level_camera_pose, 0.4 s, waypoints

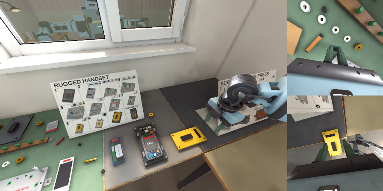R 308 402 259, 0 100 0, 30 0 -95, 48. L -622 489 92, 0 100 0, 77 0 64, 15. Base. Head -3 41. Camera 537, 0 66 75, 100 0 0
R577600315500600500530500405048 L345622273500600500577500564015 B500500500 E500500

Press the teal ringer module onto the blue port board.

L363611280500600500588500548000
